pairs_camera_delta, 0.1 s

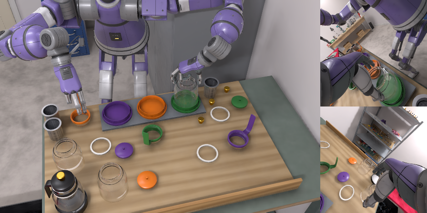R -281 -20 1165, 0 68 74, 39 68 -62, 85, tips 15 -3 124, 24 97 126, 6 97 125, -10 40 66. L 112 -106 1406, 0 67 74, 99 9 -7, 86, tips 15 4 124, 24 -97 125, 6 -97 125, -10 -40 65. Base. Camera 1125, 0 -67 -74

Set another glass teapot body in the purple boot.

R: position x=-2 y=+5 z=+0 rotation rx=+0.0 ry=-0.7 rz=-0.7 thumb thumb_x=+0 thumb_y=+0 thumb_z=+0 index index_x=+0 index_y=+1 index_z=-1 middle middle_x=+0 middle_y=+0 middle_z=+0 ring ring_x=+0 ring_y=+0 ring_z=+0 | L: position x=+0 y=-4 z=-4 grip=+1 thumb thumb_x=+0 thumb_y=+0 thumb_z=+0 index index_x=+0 index_y=-1 index_z=+0 middle middle_x=+0 middle_y=+0 middle_z=+0 ring ring_x=+0 ring_y=+0 ring_z=+1 | base forward=+0 left=+0 turn_left=+0.0
